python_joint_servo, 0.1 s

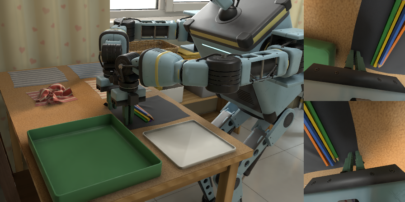R joints 125 28 -95 89 90 -84 -29, 570 -131 13, 0 1 -100, 100 -1 0, 9. L joints 124 8 -95 74 90 -85 -26, 574 7 13, 0 0 -100, -100 1 0, 7. Torso joints 279. Base. Camera 1028 847 506, -50 -77 -40, -85 53 5
right.servo_j([2.177, 0.495, -1.665, 1.546, 1.571, -1.464, -0.505])
right.gripper.move(0.009)
left.servo_j([2.164, 0.148, -1.651, 1.283, 1.577, -1.488, -0.449])
left.gripper.move(0.007)
torso.move(0.279)
base.move(0.000, 0.000, 0.000)

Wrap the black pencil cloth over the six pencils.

right.servo_j([2.171, 0.499, -1.668, 1.552, 1.566, -1.458, -0.502])
right.gripper.move(0.008)
left.servo_j([2.158, 0.146, -1.653, 1.279, 1.580, -1.489, -0.452])
left.gripper.move(0.008)
